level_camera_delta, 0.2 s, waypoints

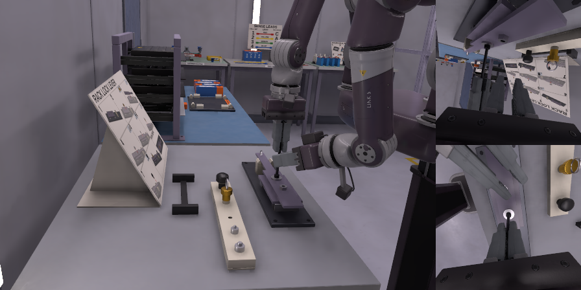R 167 282 874, 1 100 1, -99 1 -12, 8. L 161 290 797, -60 41 69, -76 -1 -65, 18. Base. Camera 419, 1 31 95, 100 -5 0

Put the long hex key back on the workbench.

R500499500499479500492 L500500500500500500500
